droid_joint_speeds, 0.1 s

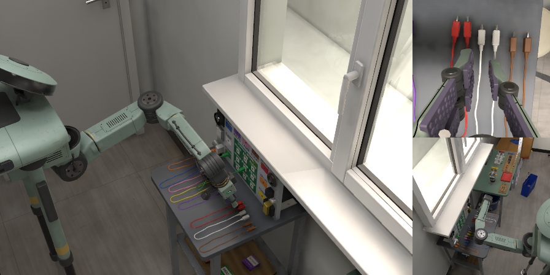R joints -9 101 90 101 -80 -88 -90, 690 -343 863, 34 -1 -94, -4 -100 0, 17. Torso joints 617. Base. Camera -64 -1390 2361, 39 63 -68, 84 -54 -1

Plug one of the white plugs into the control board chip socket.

[0.01, -0.06, 0.06, -0.04, 0.07, 0.05, 0.02, 0.86, -0.001, 0.000, 0.000, 0.00]
